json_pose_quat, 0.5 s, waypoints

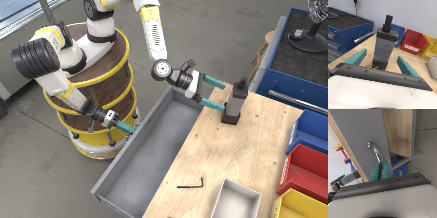R 544 -269 795, 87 18 -45, -46 1 -89, 11. L 863 -69 1024, 90 27 -34, 28 -96 0, 106. Camera 938 -680 1676, -30 54 -79, 88 48 0
{"right": {"position": [0.544, -0.269, 0.795], "rotation": [0.425, -0.632, 0.570, -0.309], "gripper": 0.011}, "left": {"position": [0.863, -0.069, 1.024], "rotation": [0.083, -0.811, -0.116, -0.567], "gripper": 0.106}}

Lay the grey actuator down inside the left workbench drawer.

{"right": {"position": [0.543, -0.269, 0.795], "rotation": [0.422, -0.636, 0.567, -0.309], "gripper": 0.000}, "left": {"position": [0.923, -0.051, 1.001], "rotation": [0.082, -0.812, -0.113, -0.567], "gripper": 0.066}}
